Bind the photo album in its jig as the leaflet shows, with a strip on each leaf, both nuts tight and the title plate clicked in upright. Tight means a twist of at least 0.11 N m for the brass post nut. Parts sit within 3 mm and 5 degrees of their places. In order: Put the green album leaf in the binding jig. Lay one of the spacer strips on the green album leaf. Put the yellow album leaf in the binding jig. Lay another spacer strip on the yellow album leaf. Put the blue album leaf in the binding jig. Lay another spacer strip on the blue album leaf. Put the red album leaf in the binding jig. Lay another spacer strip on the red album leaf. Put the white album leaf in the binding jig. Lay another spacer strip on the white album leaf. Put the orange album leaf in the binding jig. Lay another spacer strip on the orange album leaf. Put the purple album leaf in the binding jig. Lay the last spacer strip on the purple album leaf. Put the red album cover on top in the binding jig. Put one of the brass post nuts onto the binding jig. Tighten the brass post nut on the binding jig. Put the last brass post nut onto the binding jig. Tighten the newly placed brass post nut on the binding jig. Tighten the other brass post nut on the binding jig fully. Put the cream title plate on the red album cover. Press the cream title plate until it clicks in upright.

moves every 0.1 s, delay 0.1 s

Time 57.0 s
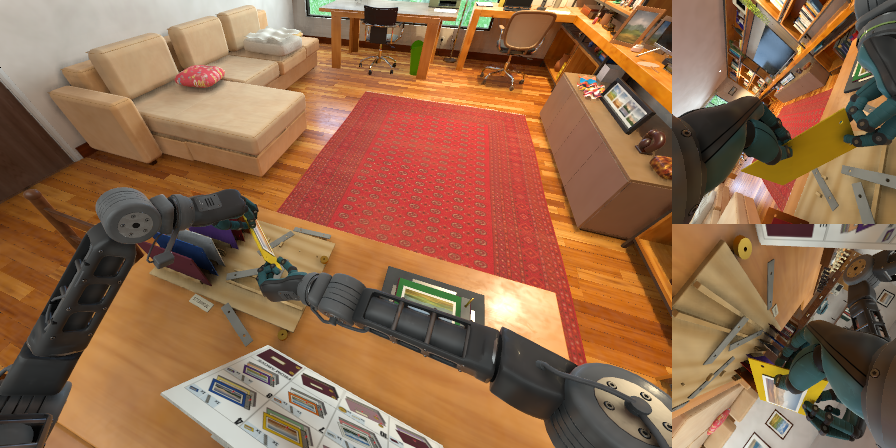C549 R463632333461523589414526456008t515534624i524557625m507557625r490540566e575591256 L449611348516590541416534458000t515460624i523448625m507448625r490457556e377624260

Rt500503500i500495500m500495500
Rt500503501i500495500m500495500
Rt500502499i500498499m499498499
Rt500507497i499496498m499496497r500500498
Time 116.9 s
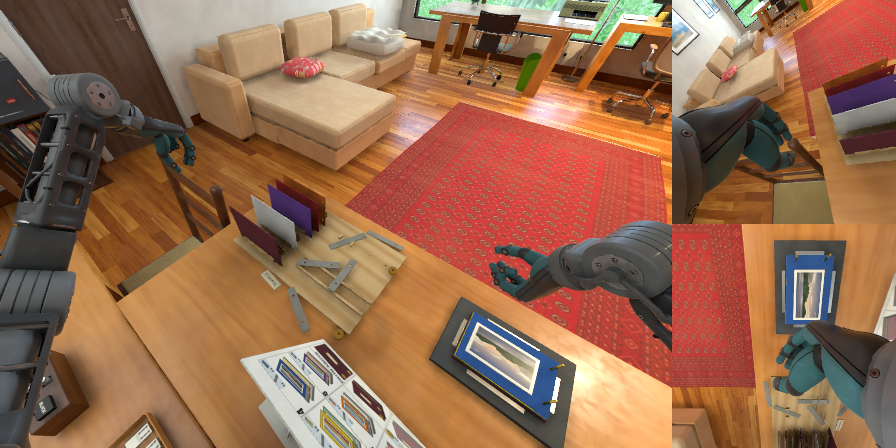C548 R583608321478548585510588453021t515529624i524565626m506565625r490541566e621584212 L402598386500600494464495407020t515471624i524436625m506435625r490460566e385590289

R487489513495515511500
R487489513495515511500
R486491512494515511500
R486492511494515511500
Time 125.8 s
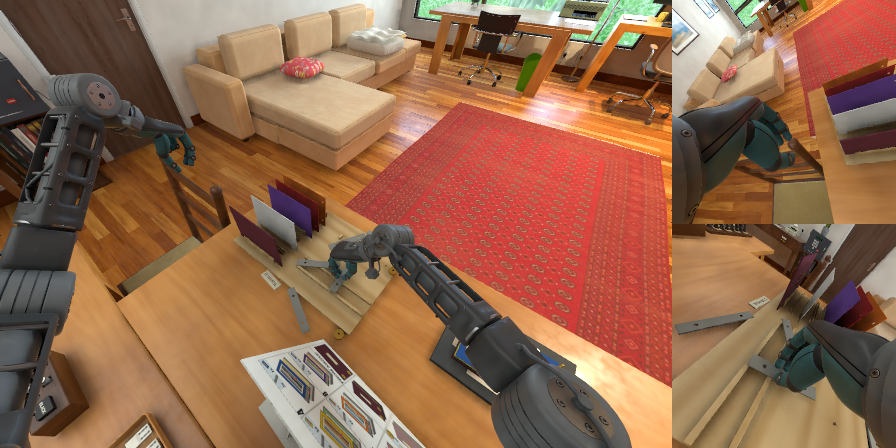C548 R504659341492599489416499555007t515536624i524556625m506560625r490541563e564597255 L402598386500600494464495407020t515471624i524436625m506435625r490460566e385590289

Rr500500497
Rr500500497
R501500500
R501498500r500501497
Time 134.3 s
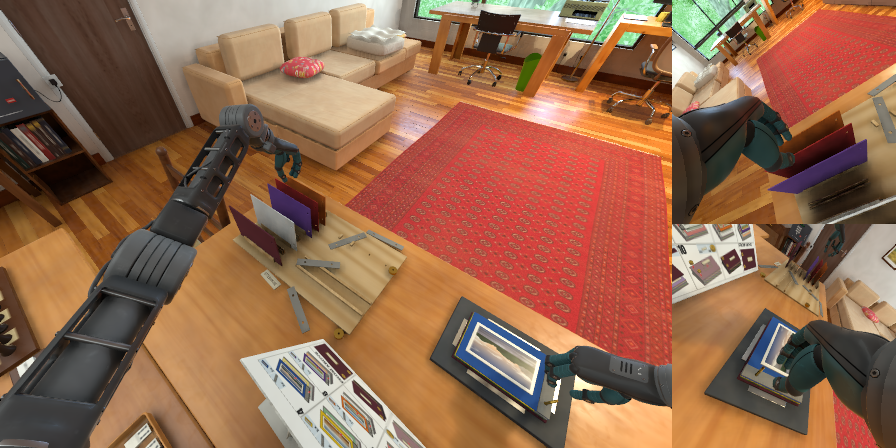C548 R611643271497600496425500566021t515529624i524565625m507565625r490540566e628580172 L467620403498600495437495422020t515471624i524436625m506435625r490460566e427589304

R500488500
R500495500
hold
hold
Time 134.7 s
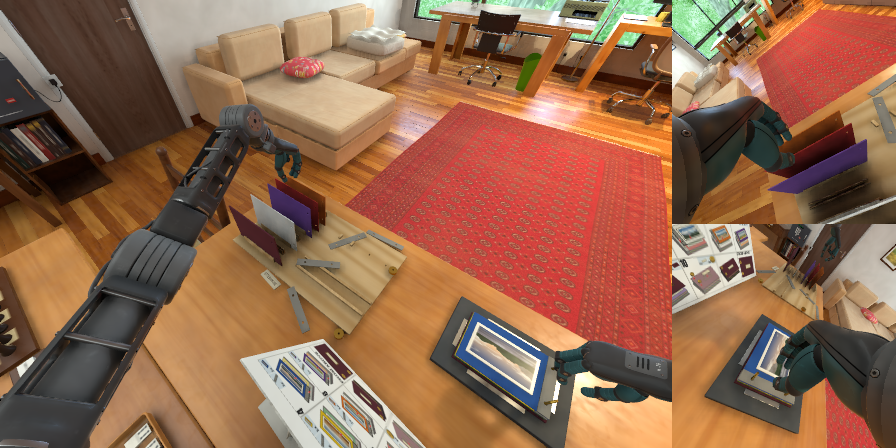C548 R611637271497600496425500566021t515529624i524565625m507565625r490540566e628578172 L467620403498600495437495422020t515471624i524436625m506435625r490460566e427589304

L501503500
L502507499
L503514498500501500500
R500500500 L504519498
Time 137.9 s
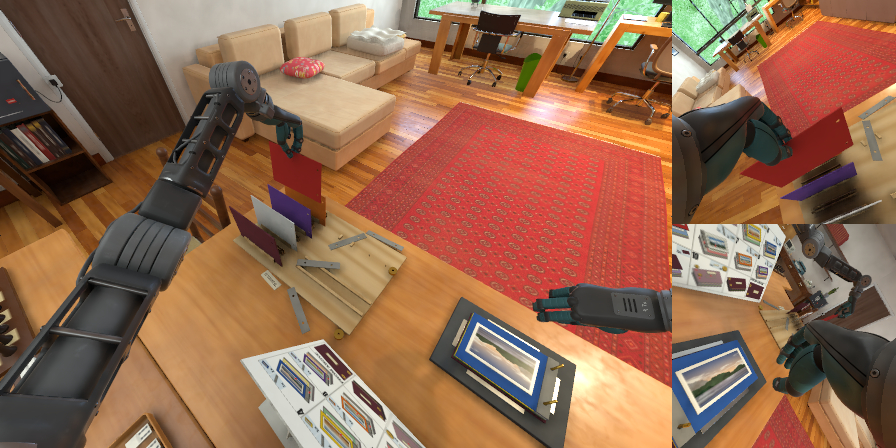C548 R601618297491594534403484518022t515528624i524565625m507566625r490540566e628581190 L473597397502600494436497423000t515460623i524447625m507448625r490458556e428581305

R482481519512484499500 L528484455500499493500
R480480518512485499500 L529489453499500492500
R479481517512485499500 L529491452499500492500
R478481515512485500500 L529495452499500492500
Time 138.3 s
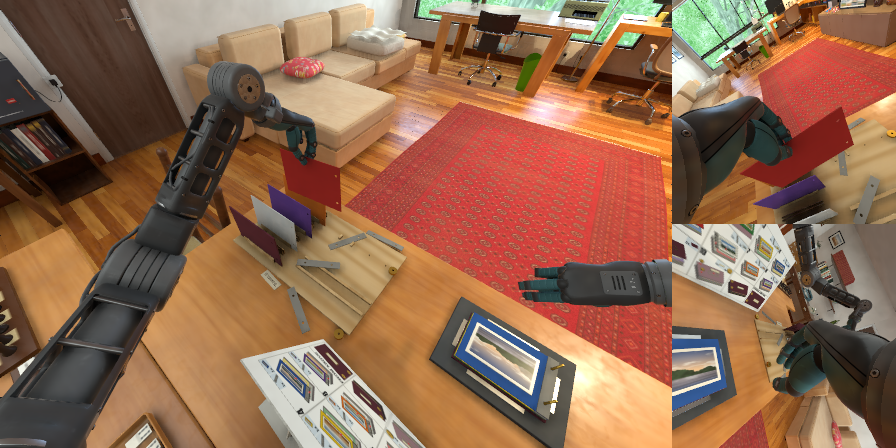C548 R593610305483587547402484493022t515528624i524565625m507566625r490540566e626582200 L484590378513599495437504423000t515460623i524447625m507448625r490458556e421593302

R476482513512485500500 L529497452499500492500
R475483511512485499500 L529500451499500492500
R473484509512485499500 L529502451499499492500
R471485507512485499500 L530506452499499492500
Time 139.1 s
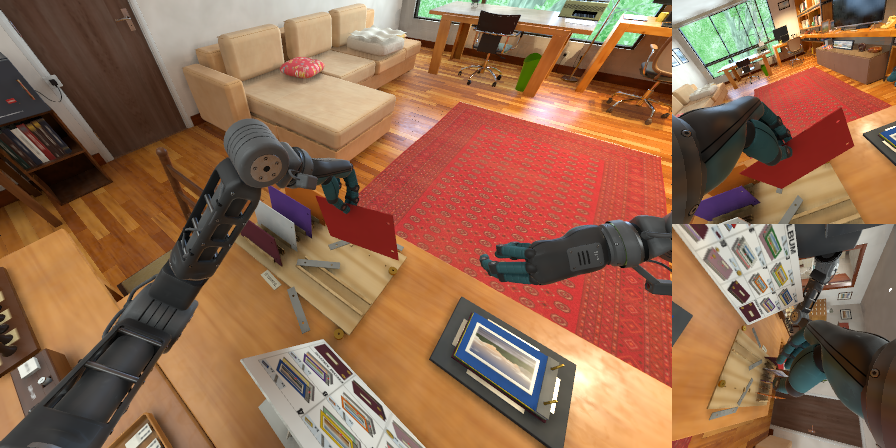C548 R570596312459567561415496447022t515528624i524565625m507566625r490540566e620583214 L508592339534594494440516421000t515460624i524447625m507448625r490457556e420614293

R469491496512485499500 L509505484
R469492494513484500500 L504502493
R470494492512485500500
R472495491511486500500
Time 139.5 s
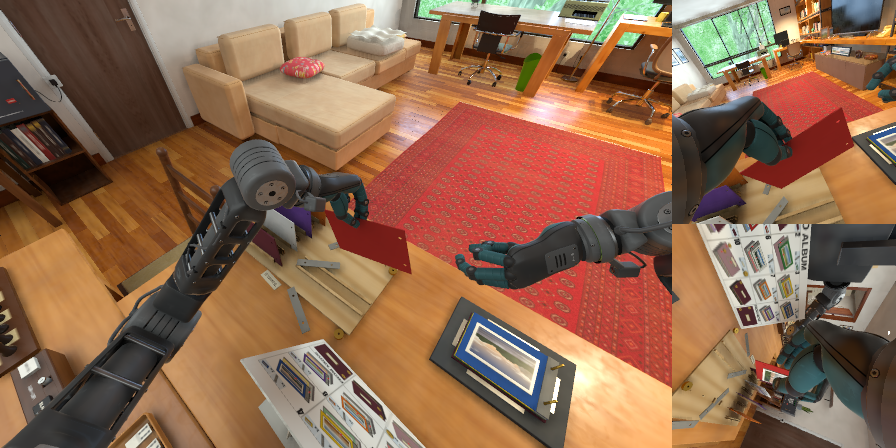C548 R556591310445556562429508430022t515528624i524565625m507566625r490540566e618584218 L511593334537593494441518421000t515460624i524447625m507448625r490457556e421618291

R476496491509488499500 L500500500
R483497494506492500500 L500500500500500499500
R490498497504495500500
R495500498
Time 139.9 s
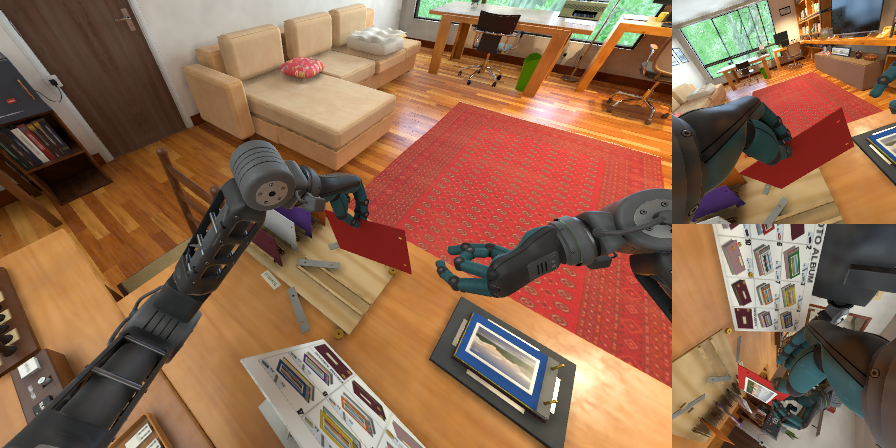C548 R547590307437550559440517422022t515528624i524565625m507566625r490540566e617586220 L511594334537593494441518421000t515460624i524447625m507448625r490457556e421619291

hold
R500500500500500500500
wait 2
R498503503499500501500
R494506506498499502500 Li499505498m499508495
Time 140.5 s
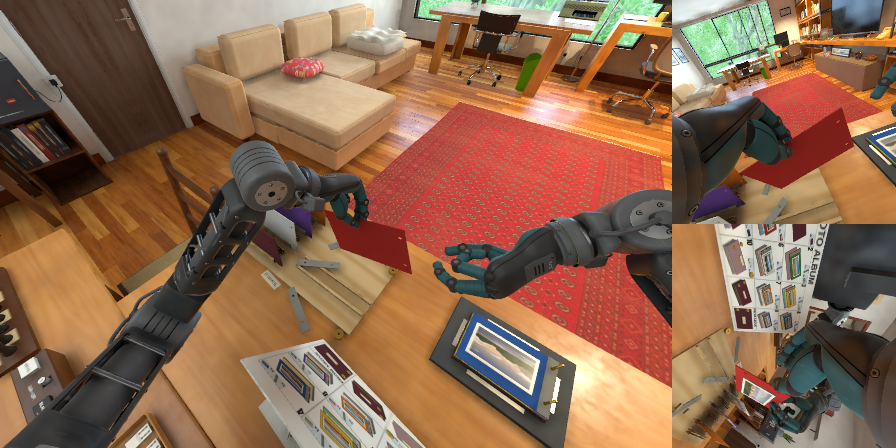C548 R546590307436549559442518421022t515528624i524565625m507566625r490540566e616586220 L511594334537592494441518421000t515460624i524447625m507448625r490457556e421619290

R489512511497498504500
R485516515497498505500
R483518516496498505500
R483516515497499504500
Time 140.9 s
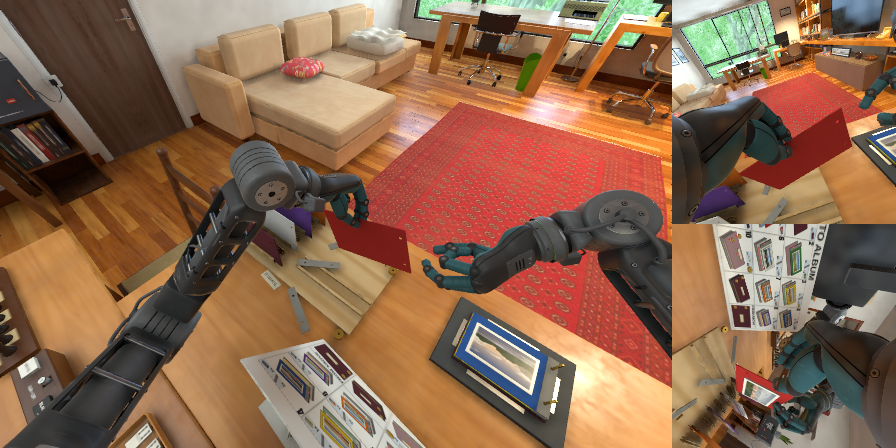C548 R542594311432548556442512419022t515528624i524565625m507566625r490540566e613589225 L511594334537593494441518421000t515460624i524447625m506448624r490457556e421619290

R486513512
R488510510t500505500i500496500m500495500
R492506507500500500500
R495503504i500496500m500495500
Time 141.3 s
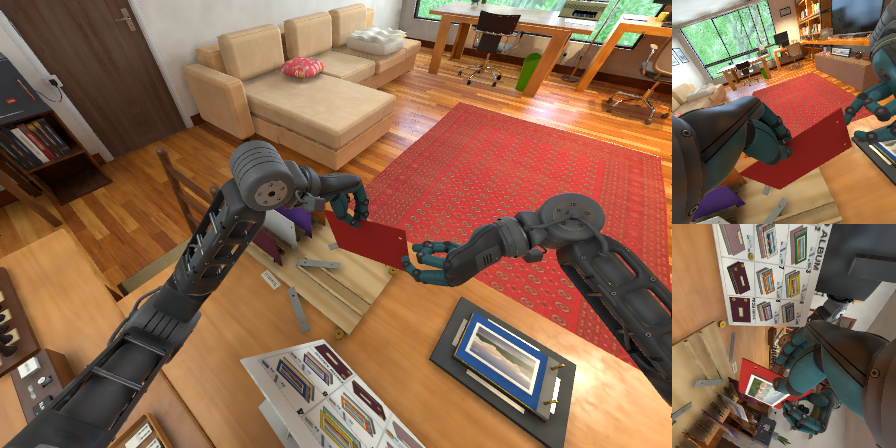C548 R536600316430547554443508418021t515529624i524564625m507565625r490540566e608591230 L511594334537593494441518421000t515460624i524447625m506448624r490457556e421619290

R498502502t500504500i500496500m500495500
R499501500t500504500i500496500m500495500
Rt500504500i500496500m500495500
Rt500504500i500496500m500494500
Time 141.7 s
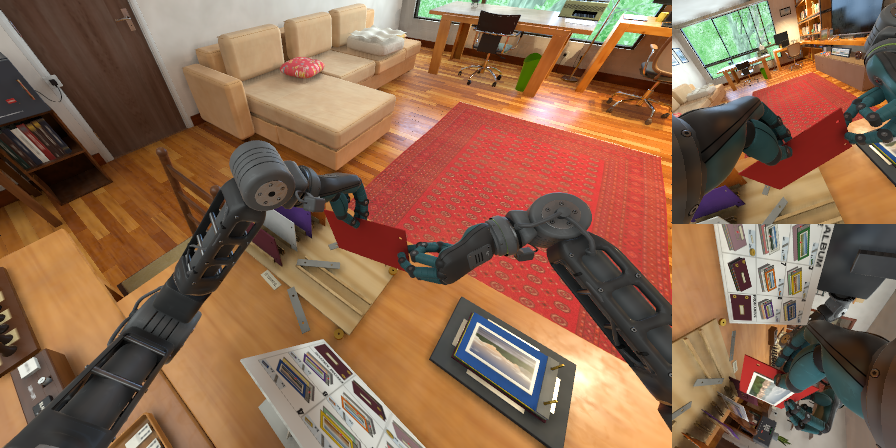C548 R535601317430547553443508418008t515535624i524559625m507558626r490540566e607592232 L511594334537593494441518421000t515460624i524447625m506448624r490457556e421619290

Rt500504500i500496500m500494500
Rt500504500i500495500
Rt499500500i500495500m499499499
Rt500504498i500499499m499497498
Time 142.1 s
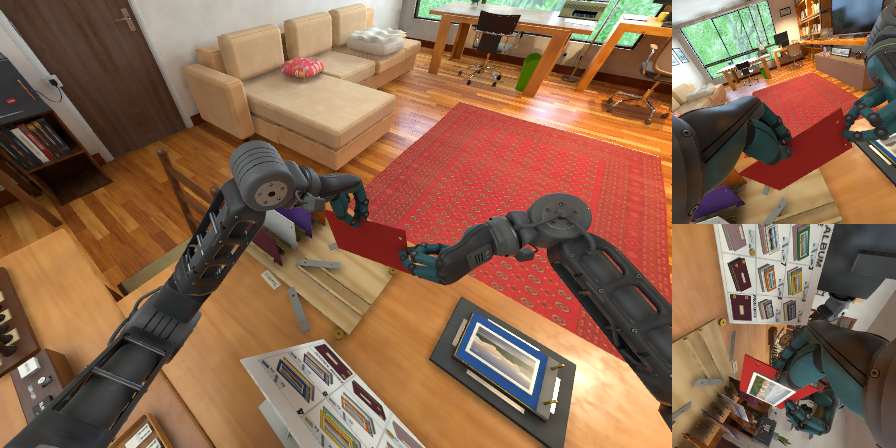C548 R535601317430547553443508418000t515538625i524554625m507553626r490540566e607592231 L511594334537593494441518421000t515460624i524447625m506448624r490457556e421619290

Rt501511496i499498498m499494497r500501498 Lt500490496i499504498m499506497
Rt502518493i498496497m499491496r500500497 Lt500497499i500501500m500502499
Ri498494498 Lt500501500i500499500m500499500
Rr500500497 Lt500503500i500497500m500497500
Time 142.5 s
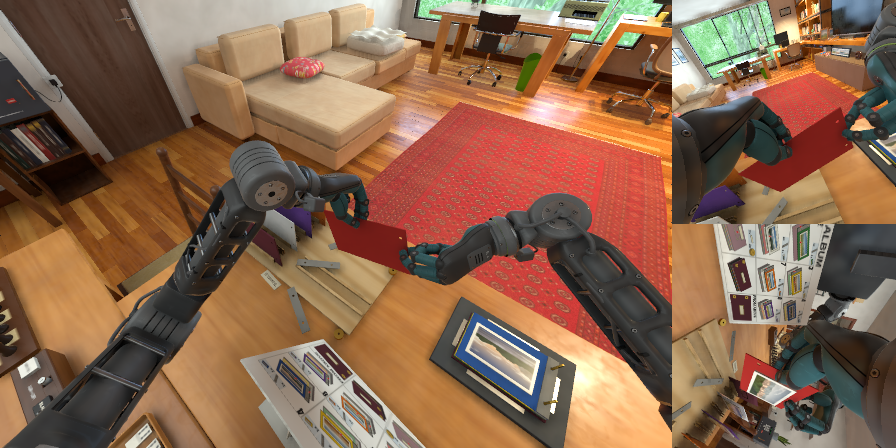C548 R534601317430547553443508418000t515540624i523553624m506552625r490541564e607592231 L511594334537593494441518421000t515460624i524446625m506448624r490457556e421619290

Rr500500497 Lt500505500i500495500m500495500
Ri499494497 Lt500510500i501490500m500489500r500502504
Rm500491495r500500497 Lt500508500i500492500r500501505
Lr500501505
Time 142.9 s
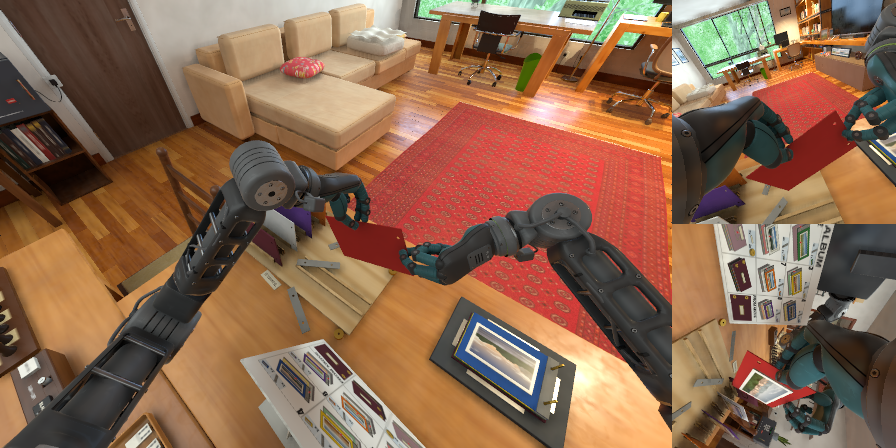C548 R535601317430547553443508418000t515540624i523552625m505552626r490540561e607592231 L511594334537592494441518421009t515465624i524441625m506442625r490457557e421619290

Lr500501506
Rt501515494r500501498 Lt500500501
Lt500500501r500501504
L499497500
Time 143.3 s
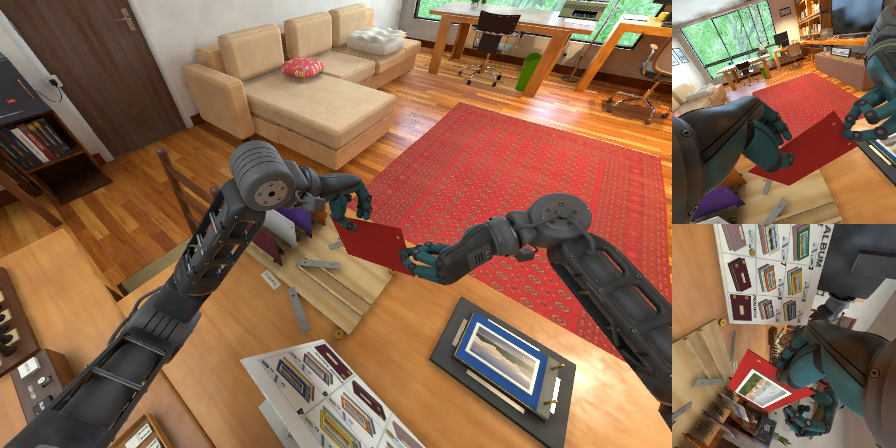C548 R535601317430547553443508418000t515540624i523553624m507552626r490541558e607592231 L511594334537592494441518421020t515471624i524436625m506435625r490459564e421619290

Rr500501499 L498493501
L494488502
L490484505500500501500
R503498498501499499500r499501499 L483484510500500502500
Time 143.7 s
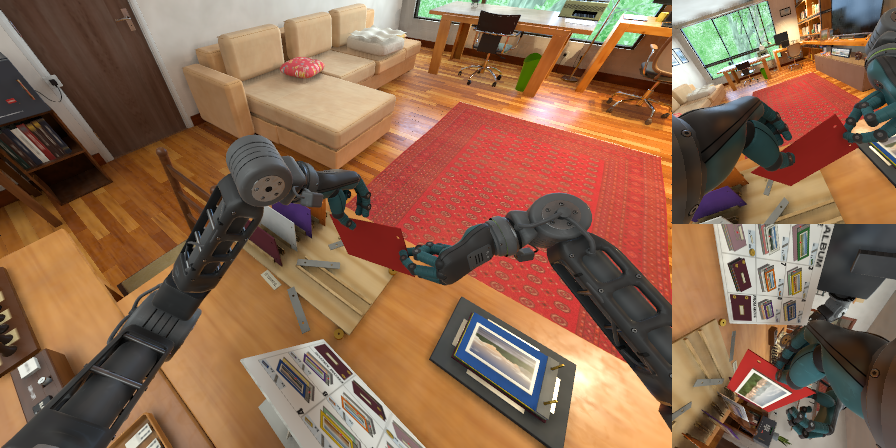C548 R535601317430547553443508418000t515540624i523553624m507552626r490542556e607592231 L510591334537592493441518421020t515470625i524436625m506435625r490460566e421617291

R508496496503499498500 L477487517500500504500
R516492491506498495500 L470495524500500505500
R524490487509497493500 L466503530500501506500
R531488483512496491500 L464510532500501507500
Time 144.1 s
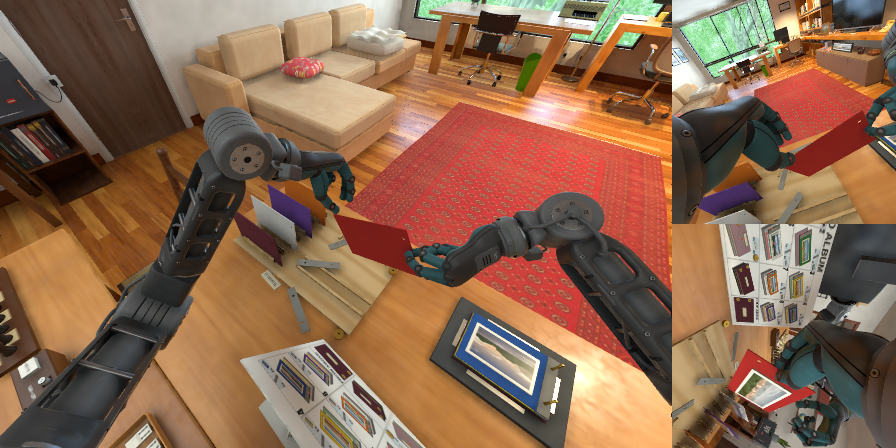C548 R538599315431547554445513418000t515540624i523553624m507552626r489543556e609590229 L501586341533594494440515421020t515470625i524436625m506435625r490460566e418612294

R536489479514495490500 L463514533500501508500
R539493478514494489500 L463517533500501508500
R539497477514494489500 L464519533500500508500
R539500478514495490500 L464522532500500508500
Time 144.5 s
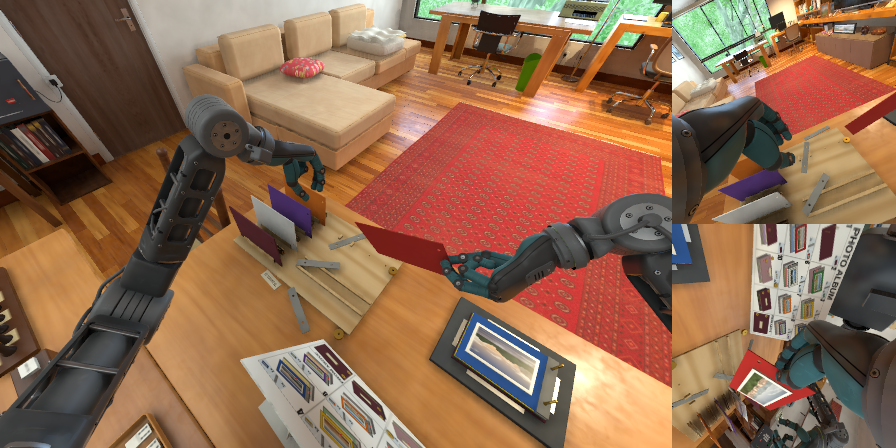C548 R552595307433546559454536419000t515540624i523553624m507552626r489543555e617587219 L485592354523597493437509422020t515470625i524436625m506435625r490460566e411609294

R540504478514495489500 L465524531500501508500
R539507478514494489500 L466527530500501508500
R539510478515494489500 L467527530500501508500
R538513478515495489500 L467529529500500508500
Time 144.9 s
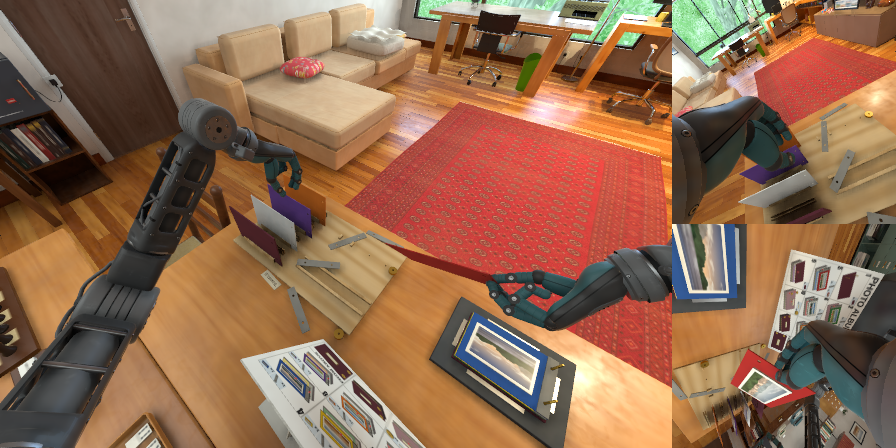C548 R569596298436543563467559426000t515540624i523553624m507552626r489543555e624585205 L470602367512599492436501423020t515470625i524436625m506435625r490460566e406606294

R538515478514495489500 L469530528500500508500
R537518479514495489500 L473528524501501507500
R536520480514495489500 L478523520501501505500
R535523480514495489500 L484517514500500504500
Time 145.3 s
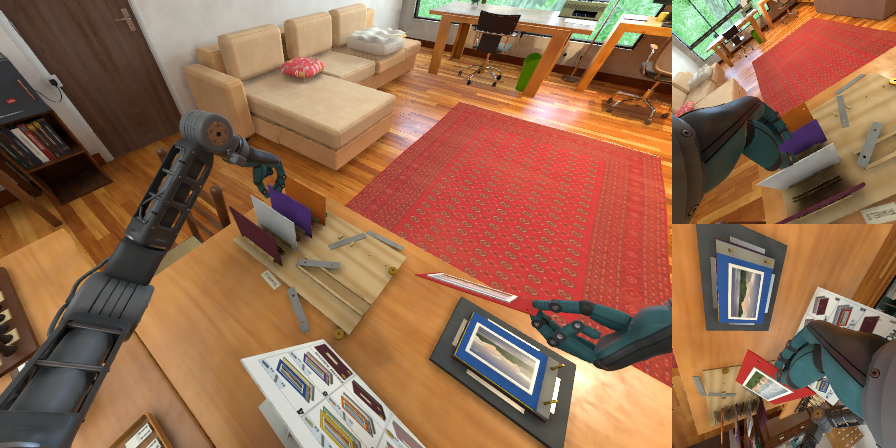C549 R585602289437539567483578439000t515540624i523553624m507552625r489543555e628584187 L457614379501600492435494424020t515470625i524436625m506435625r490460566e404605294

R534525480514495489500 L490511509500500503500
R534527481514495489500t500515495i499495499m499491495 L496505504
R533528481514495489500
R531530482515495489500 L500500500
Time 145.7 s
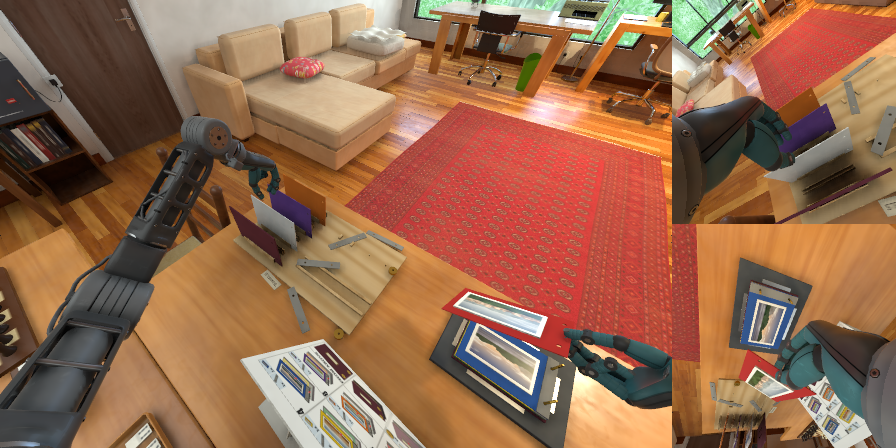C548 R599612281438535570501590456000t515540624i523553625m507551625r489543555e628580169 L452619383497600492435492424020t515470625i524436625m506435625r490460566e405604294

R530531483514495489500
R525532485512496490500
R520531488510496492500
R513527492507497495500
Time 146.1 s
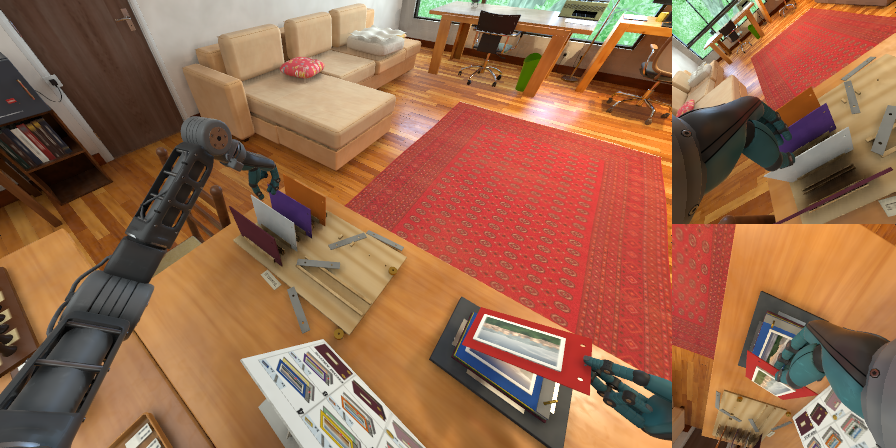C549 R611625275438530572517595475000t515539624i523553625m507551625r489543555e626574157 L452619383497600492435492424020t515470625i524436625m506435625r490460566e404604294

R508522495504499497500
R504515498
R502509500
hold
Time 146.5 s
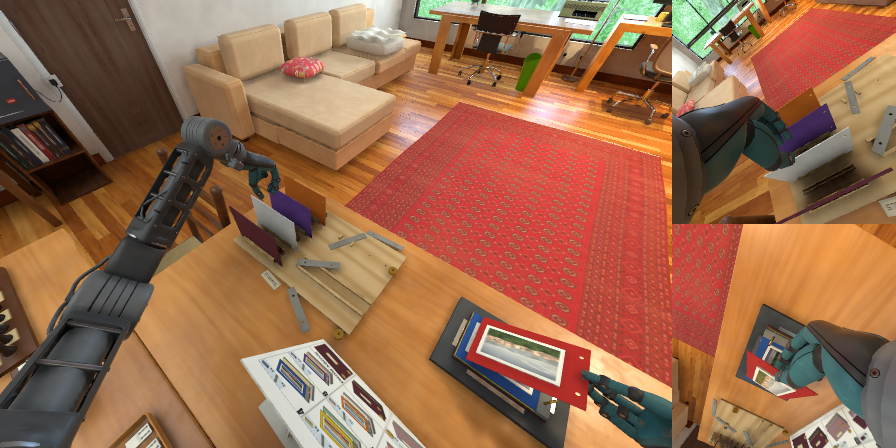C548 R615634272437528573523596483000t515539624i523553625m507551625r489543555e625573155 L452619383497600492435492424020t515470625i524436625m506435625r490460566e404604294

hold
R499500500
hold
hold
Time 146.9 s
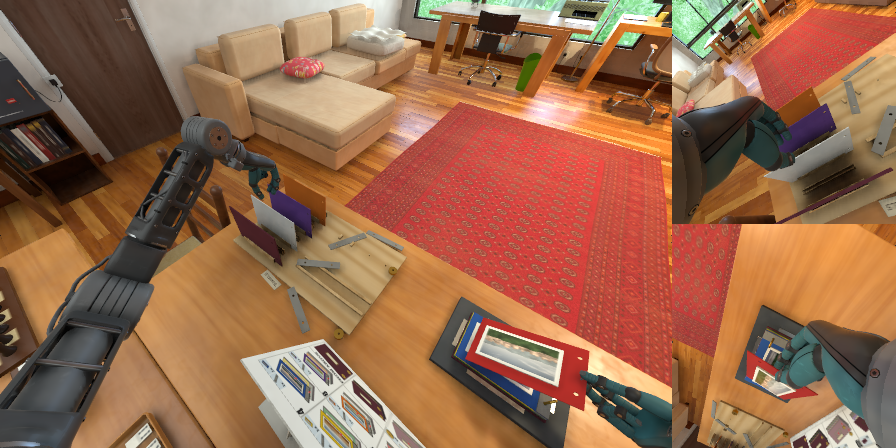C548 R615635272438528573523596482000t515539624i523553625m507551625r489543555e625574155 L452619383497600492435492424020t515470625i524436625m506435625r490460566e404604294

hold
R501501500501499499500
R501504499502499497500
R500508499502499495500
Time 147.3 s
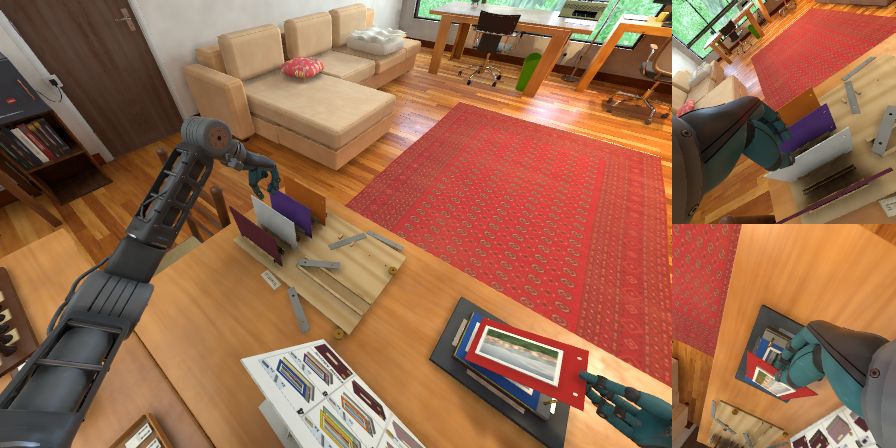C548 R615636273437528573523596483000t515539624i523553625m507551625r489543555e625574155 L452619383497600492435492424020t515470625i524436625m506435625r490460566e404604294

R499510499501498493500
R500512499500498491500
R500512499499498491500
R499512500497499492500
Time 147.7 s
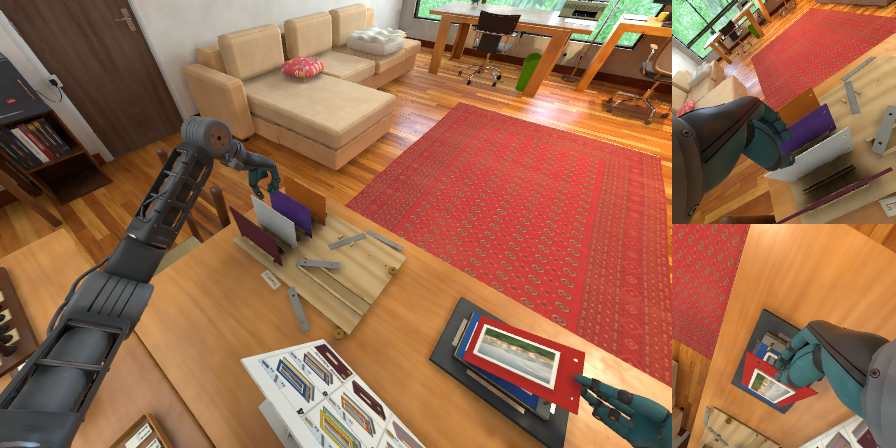C548 R615640272439533572533593485000t515540624i523553625m507551625r489543555e625574155 L452619383497600492435492424020t515470625i524436625m506435625r490460566e405604294

R499511501496500493500
R499508501496500495500
R500505500497500497500
R500503500t500515494i498493497m499492496
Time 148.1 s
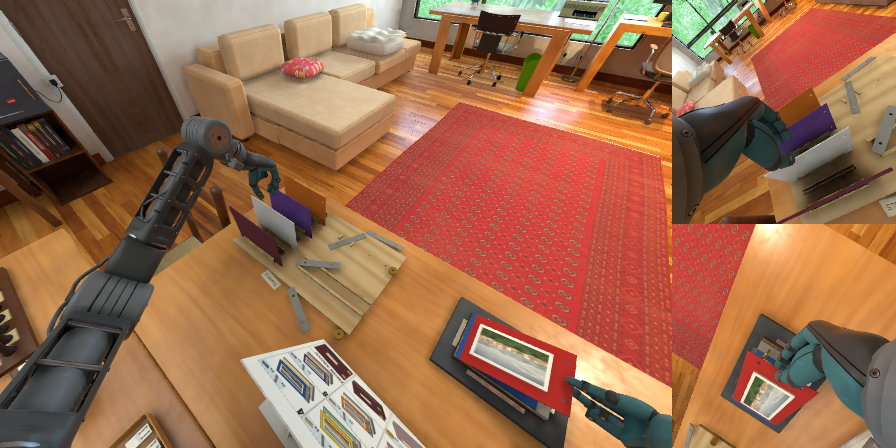C548 R615645272442542569542589481000t515540624i524554625m507551625r489543555e626576157 L452619383497600492435492424020t515470625i524436625m506435625r490460566e405604294

hold
hold
hold
hold
R500500500500500499500
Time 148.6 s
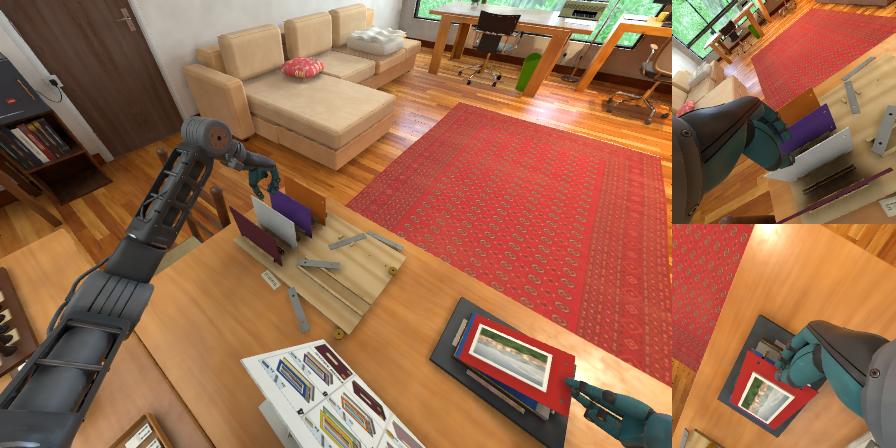C548 R615646272442544569543588480000t516541624i523554625m507551625r489543555e626576157 L452619383497600492435492424020t515470625i524436625m506435625r490460566e404604294

R500501499
R500503499501501499500
R501504499
R501504500500501500500
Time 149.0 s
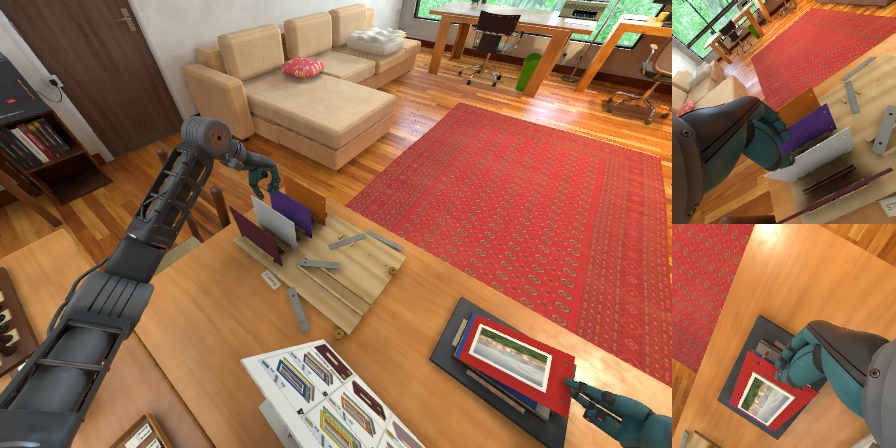C548 R615646272443544570544588481000t516541624i523554625m507551625r489543555e626576157 L452619383497600492435492424020t515470625i524436625m506435625r490460566e404604294

R500504500500501500500
R500505500
R500505500
R500505500
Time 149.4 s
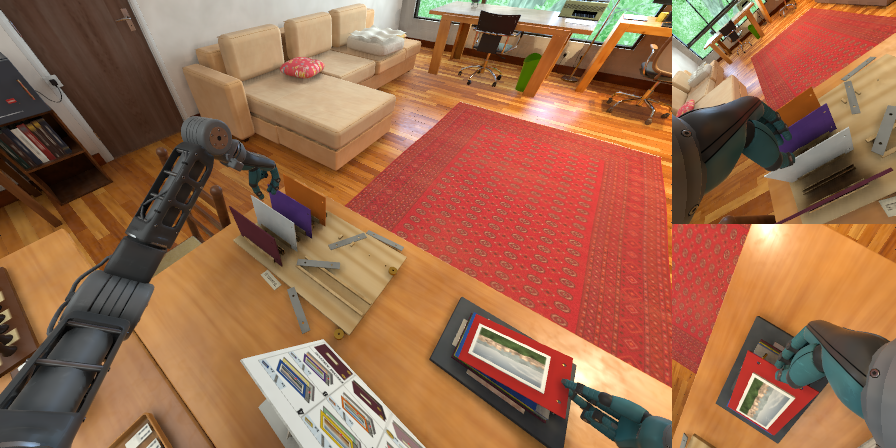C548 R615648272444544570544588480000t516541624i523554625m507551625r489543555e626576157 L452619383497600492435492424020t515470625i524436625m506435625r490460566e404604294

R500505500
hold
R500502500t498515494
hold
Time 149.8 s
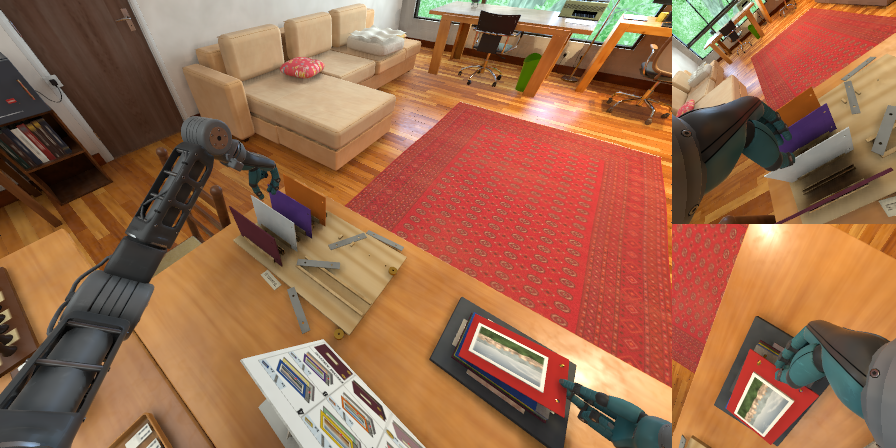C548 R615650272444544570544588480000t516541624i523554625m507551625r489543555e626577158 L452619383497600492435492424020t515470625i524436625m506435625r490460566e404604294

hold
hold
R500501499500500499500
R500503499499500499500
R500506500498501498500
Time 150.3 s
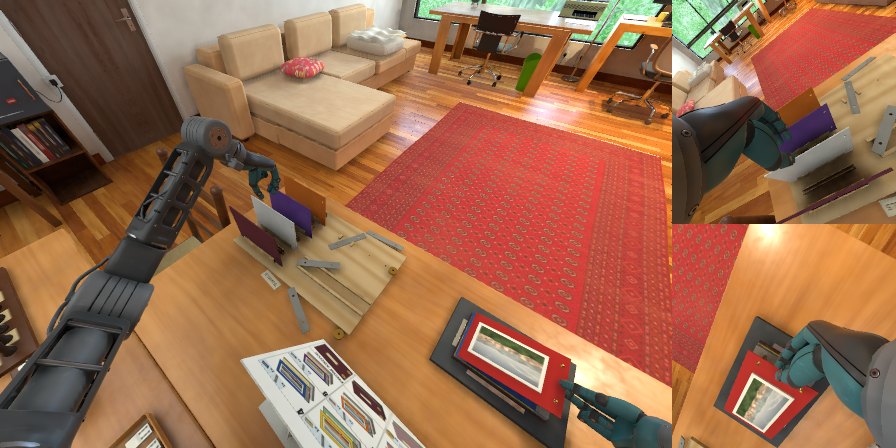C548 R615650272444544570544587480000t515541624i523554625m507551626r489543555e626577158 L452619383497600492435492424020t515470625i524436625m506435625r490460566e405604294

R500508500498501497500
R500507500498500497500
R500505500t499511496i499494498m499494497
R500503500499500499500t500504499i500498499m499498499
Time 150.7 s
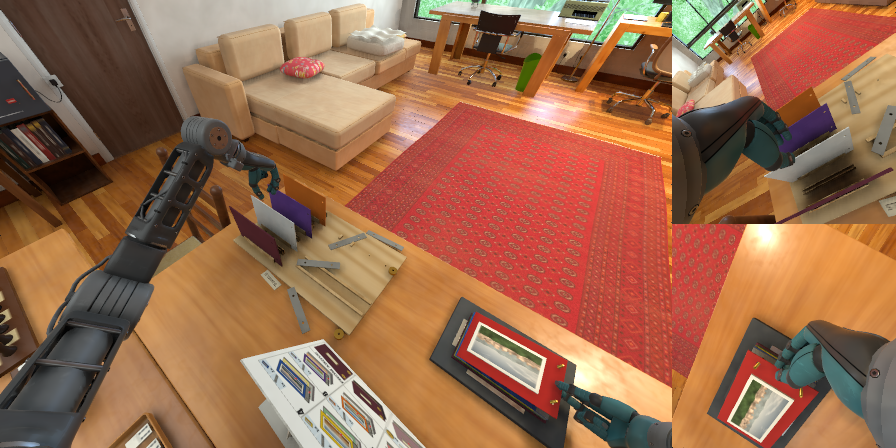C548 R615653272446548569547585478000t515541624i523554626m507551626r489543555e626578159 L452619383497600492435492424020t515470625i524436625m506435625r490460566e405604294

Rt500499500i500501500m500501500
Rt500497500i500503500m500503500
Rt499495500i500504500m501505500
Rt499493500i500505499m500509499r500498504
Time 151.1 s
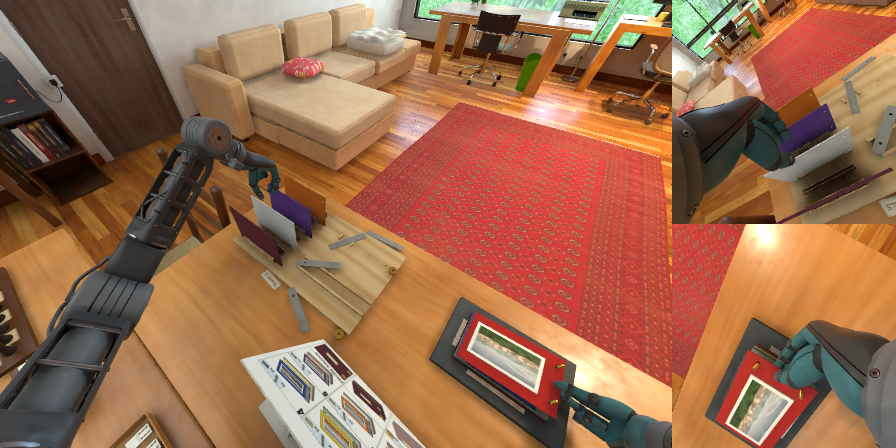C548 R615654272446549569547585477002t516539624i523557626m507554626r489543555e626579159 L452619383497600492435492424020t515470625i524436625m506435625r490460566e404604294

Rt499495500m499507499r501499505
Rt500498500i500502500m499504500r500500506
Rm499502500r500499506
R501500499r500499505
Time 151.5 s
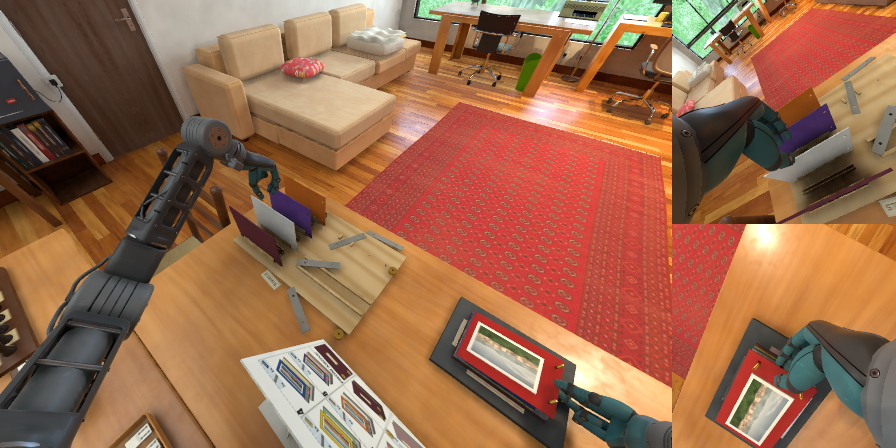C548 R615653272446549569548585477013t515533624i523562625m507560625r490542561e626579159 L452619383497600492435492424020t515470625i524436625m506435625r490460566e404604294

R503500497m499502501
R507500494m500500501r500499502
R510499492i500498499
R511495491499500498500i500499500
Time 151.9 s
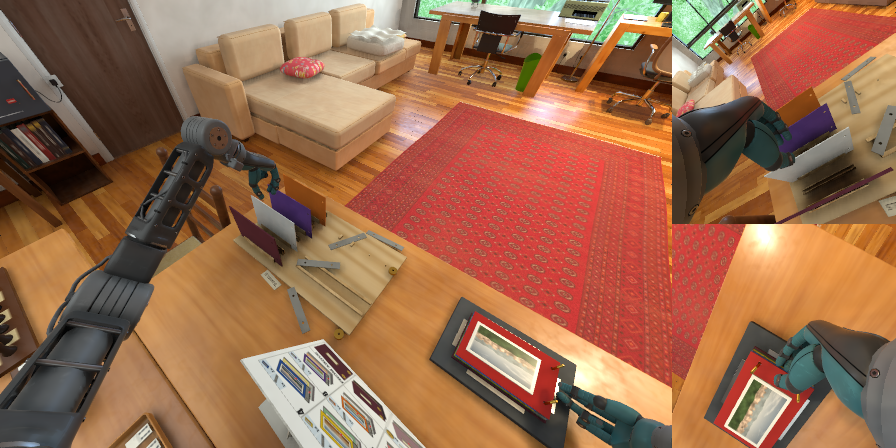C548 R617653270446549569548585477013t515533624i523562626m506562626r490540566e626578158 L452619383497600492435492424020t515470625i524436625m506435625r490460566e405604294

R511489492497500496500
R509478494494500493500
R506470496491500490500
R503465498490500488500
